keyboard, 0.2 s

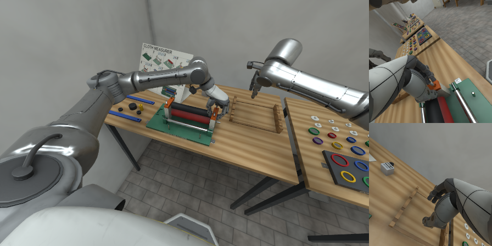R 339 359 542, 0 100 0, 35 0 94, 50, tips 13 18 134, 25 84 135, 6 84 135, -11 84 131. L 149 424 442, 0 100 0, -95 0 30, 21, tips 15 -27 135, 26 -63 135, 7 -64 135, -12 -46 60. Base. Camera 542, 0 73 68, 100 0 0

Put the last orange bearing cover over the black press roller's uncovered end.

R> x1 L> x1 index 0 -1 0 middle 0 -1 0
